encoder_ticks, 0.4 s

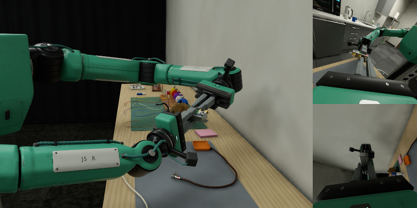R joints 75 -9 -95 59 40 32 129, 598 370 215, 1 96 27, 0 27 -96, 16. L joints 64 69 -61 76 -25 87 104, 589 414 225, -1 -97 -25, -98 -4 18, 10. Torso joints 572. Camera 991 -253 441, -62 74 -26, 77 64 0
2901,1947,972,2724,2507,2406,3515,16,2778,2837,1357,2910,1765,3041,3230,10,572

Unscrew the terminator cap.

2902,1948,972,2726,2508,2400,3514,0,2838,2845,1272,2908,1798,3034,3584,0,571
